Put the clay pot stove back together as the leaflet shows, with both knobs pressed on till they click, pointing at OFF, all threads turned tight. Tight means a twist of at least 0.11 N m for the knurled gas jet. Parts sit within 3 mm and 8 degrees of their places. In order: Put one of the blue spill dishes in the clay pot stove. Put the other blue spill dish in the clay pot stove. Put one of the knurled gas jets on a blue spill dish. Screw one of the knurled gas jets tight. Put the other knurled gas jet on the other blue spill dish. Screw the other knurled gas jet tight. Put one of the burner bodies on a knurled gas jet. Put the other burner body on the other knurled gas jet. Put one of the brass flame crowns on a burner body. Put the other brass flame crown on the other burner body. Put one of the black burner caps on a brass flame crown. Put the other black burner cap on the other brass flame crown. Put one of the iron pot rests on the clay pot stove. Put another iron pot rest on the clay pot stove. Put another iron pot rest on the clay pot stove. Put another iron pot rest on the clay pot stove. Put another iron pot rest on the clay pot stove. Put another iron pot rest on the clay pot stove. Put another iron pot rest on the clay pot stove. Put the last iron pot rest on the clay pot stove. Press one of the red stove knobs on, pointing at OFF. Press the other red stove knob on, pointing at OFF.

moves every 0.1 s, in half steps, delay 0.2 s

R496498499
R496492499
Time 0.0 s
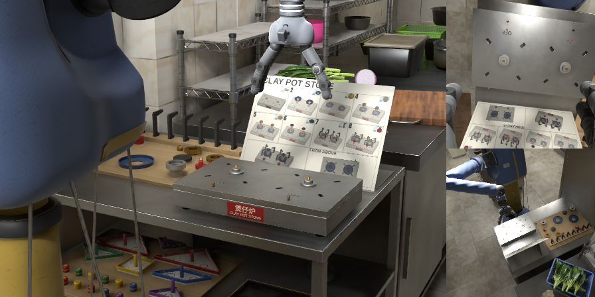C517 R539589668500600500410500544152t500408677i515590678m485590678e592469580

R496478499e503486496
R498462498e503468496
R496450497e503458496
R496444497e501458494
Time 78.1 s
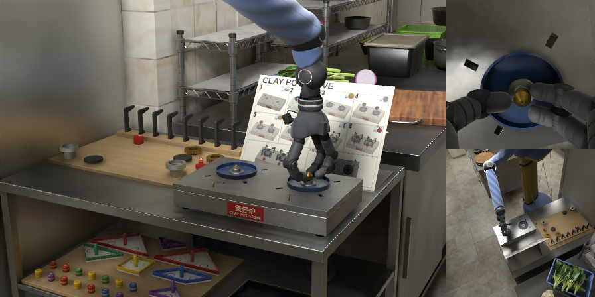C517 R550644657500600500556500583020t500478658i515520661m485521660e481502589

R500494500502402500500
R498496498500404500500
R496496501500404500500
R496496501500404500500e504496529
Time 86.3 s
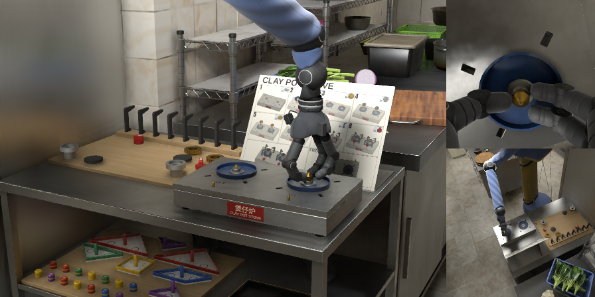C517 R550644657500600500569500573020t500478658i515521661m485521660e481502590

R496496497500402500500
R496496499500404500500
R498496500500404500500
R498496500500402500500
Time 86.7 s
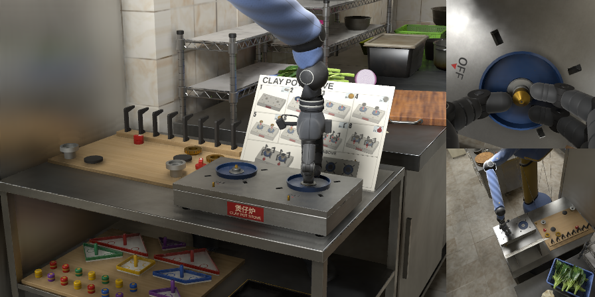C517 R550644657500600500502500600020t500478658i515521661m485521660e482500591

R498496500500402500500e502498527
R496496499500402500500
R496494501502404500500
R496496499500402500500
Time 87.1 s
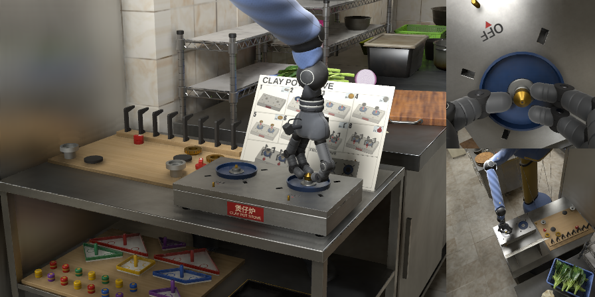C517 R551644658500600500428500569020t500478658i515521661m485521660e482500592

R496496499500402500500
R494496499500402500500
R494496499500404500500e501504520
R496496501502404500500
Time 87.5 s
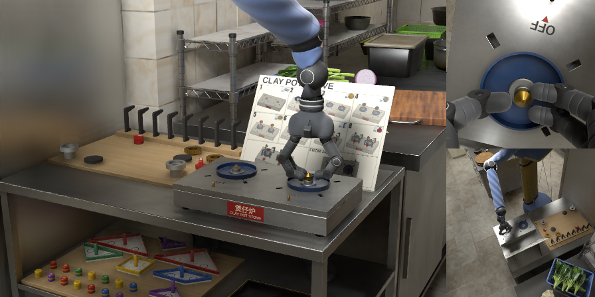C517 R550644658500600500400500502020t500478658i515521661m485521660e482498593

R496494501502402500500
R494496497500402500500
R494496499500404500500
R494496497500402500500
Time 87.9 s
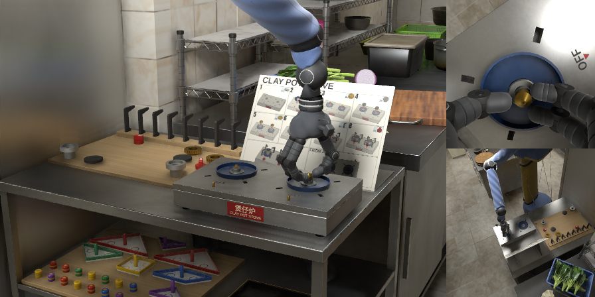C517 R550644658500600500424500435020t500478658i515521661m485521660e482498593

R494496497502402500500
R494496497502402500500t500501500i500498499m500498500
R495496495500404500500t500504500i500494499m500495500e499506516
R495496495500404500500
